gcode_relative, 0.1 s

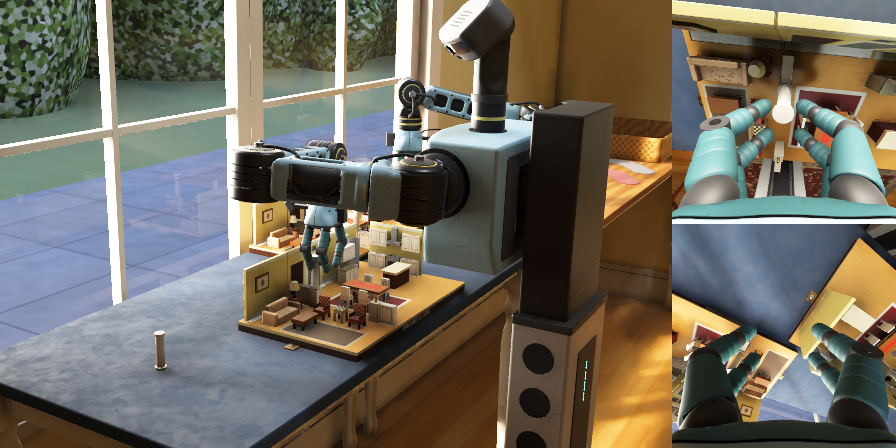R 401 -361 200, 0 0 -100, -50 86 0, 57, tips 19 -36 131, 19 37 131, -19 36 131, -19 -36 131. L 389 23 105, -1 3 -100, 8 -100 -3, 24, tips 19 20 131, 19 -20 131, -19 -19 131, -19 20 131. Base. Camera -562 1486 671, 51 -82 -27, -84 -54 1

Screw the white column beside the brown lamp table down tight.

T1 G91 G1 X0.0 Y0.0 Z0.0 A0.0 B0.0 C0.0 S56.9
T2 G91 G1 X2.8 Y-3.5 Z0.2 A0.0 B-0.1 C12.4 S24.5
